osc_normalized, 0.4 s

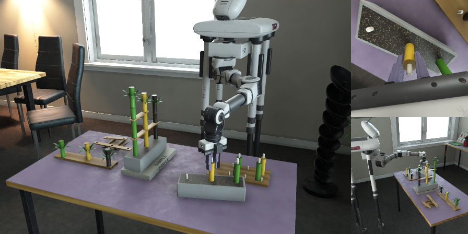R 873 173 132, 1 0 -100, -87 50 -1, 22. Base. Camera 1925 545 761, -83 -43 -35, -45 89 -1

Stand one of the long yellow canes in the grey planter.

[0.001, -0.001, 0.017, -0.001, 0.011, 0.001, 1.00, 0.000, 0.000, 0.000]
